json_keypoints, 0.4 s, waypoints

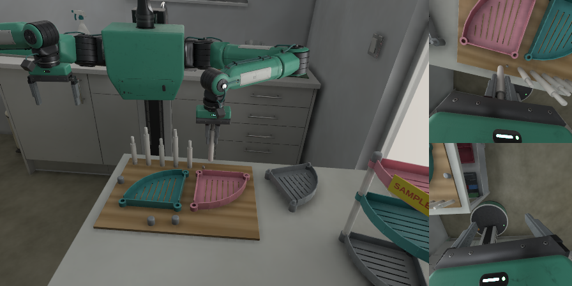R 434 -252 234, 0 0 -100, 0 -100 0, 110. L 508 255 129, 1 0 -100, -5 -100 0, 17. Base. Camera 1355 165 631, -85 10 -52, 9 99 5
{"right": {"points": [433.9, -252.3, 354.4, 433.7, -187.1, 234.5, 433.6, -317.1, 234.3]}, "left": {"points": [506.2, 255.0, 248.7, 506.7, 236.3, 128.8, 508.5, 273.2, 128.7]}, "base": [0.0, 0.0, 0.000]}

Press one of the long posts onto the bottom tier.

{"right": {"points": [433.7, -251.1, 354.8, 433.5, -186.0, 234.9, 433.4, -316.0, 234.7]}, "left": {"points": [513.6, 395.0, 280.8, 518.0, 385.9, 160.8, 510.5, 404.7, 160.8]}, "base": [0.1, 0.0, 0.000]}
